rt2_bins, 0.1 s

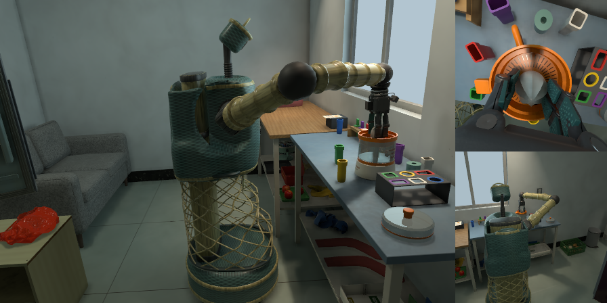R 674 -332 193, 4 0 -100, 1 -100 0, 54. Base. Camera 167 -1615 547, -9 95 -31, 100 7 -6

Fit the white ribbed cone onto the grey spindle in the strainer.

0 128 128 126 128 128 127 156 128 128 128
